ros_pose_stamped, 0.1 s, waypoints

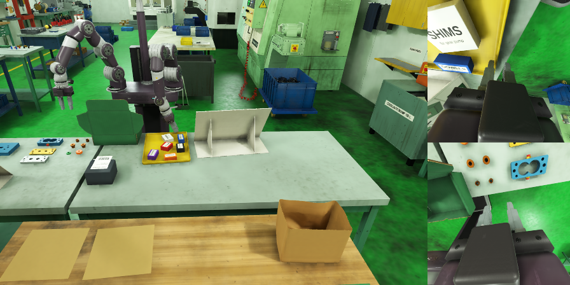R 325 -418 1061, 6 0 -100, 0 -100 0, 36. L 282 203 884, -3 38 -93, -100 -6 1, 22. Base. Camera 1906 307 1695, -87 8 -49, 8 100 2
right_pose: {position: {x: 0.3246, y: -0.4184, z: 1.0612}, orientation: {x: -1.000, y: 0.002, z: -0.028, w: 0.000}}
right_gripper: {position: 0.0364}
left_pose: {position: {x: 0.2820, y: 0.2027, z: 0.8839}, orientation: {x: -0.712, y: 0.675, z: 0.142, w: 0.131}}
left_gripper: {position: 0.0218}
base: {forward: 0.0000, left: 0.0000, turn_left: 0.000}

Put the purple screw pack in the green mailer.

right_pose: {position: {x: 0.3240, y: -0.4185, z: 1.0614}, orientation: {x: -1.000, y: 0.004, z: -0.030, w: -0.003}}
left_pose: {position: {x: 0.2922, y: 0.1972, z: 0.9176}, orientation: {x: -0.713, y: 0.675, z: 0.139, w: 0.129}}
left_gripper: {position: 0.0242}
base: {forward: 0.0007, left: 0.0008, turn_left: 0.000}
